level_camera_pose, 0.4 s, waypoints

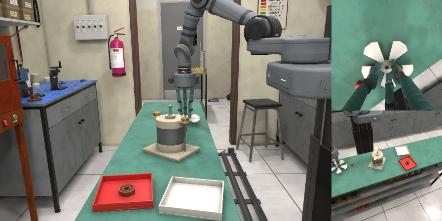R 83 332 1240, 0 100 0, 5 0 100, 29. Base. Camera 1232, -1 24 97, 100 3 0
R521583560500600500505500600029 B500500500

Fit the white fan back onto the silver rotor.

R515559530501600500485501599020
